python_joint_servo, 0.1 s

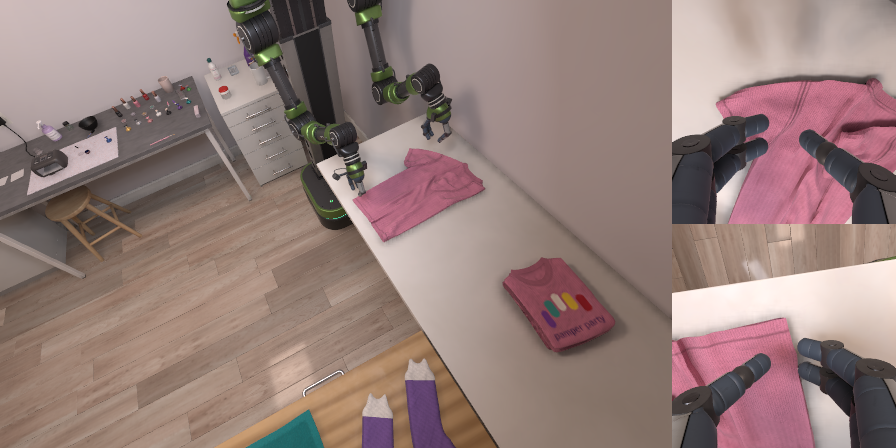R joints -12 19 101 -9 -81 -168, 617 -126 62, 0 0 -100, -100 4 0, 23, tips 0 -20 145, 12 20 146, -12 19 146. L joints -1 19 113 -14 -94 -163, 589 239 122, 0 0 -100, 93 37 0, 26, tips 0 22 145, 12 -21 146, -12 -21 146. Torso joints 544. Base. Camera 1329 -405 1009, -54 12 -83, 42 89 -15
right.servo_j([-0.205, 0.336, 1.771, -0.154, -1.419, -2.932])
right.gripper.move(0.023)
right.move_thumb(0.000, -0.020, 0.145)
right.move_index(0.012, 0.020, 0.146)
right.move_middle(-0.012, 0.019, 0.146)
left.servo_j([-0.017, 0.339, 1.968, -0.247, -1.640, -2.852])
left.gripper.move(0.026)
left.move_thumb(0.000, 0.022, 0.145)
left.move_index(0.012, -0.021, 0.146)
left.move_middle(-0.012, -0.021, 0.146)
torso.move(0.544)
base.move(0.000, 0.000, 0.000)

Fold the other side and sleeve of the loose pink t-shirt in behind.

right.servo_j([-0.206, 0.335, 1.774, -0.155, -1.420, -2.931])
right.gripper.move(0.026)
right.move_thumb(0.000, -0.022, 0.146)
right.move_index(0.012, 0.021, 0.146)
right.move_middle(-0.012, 0.021, 0.147)
left.servo_j([-0.020, 0.309, 2.014, -0.260, -1.657, -2.855])
left.gripper.move(0.027)
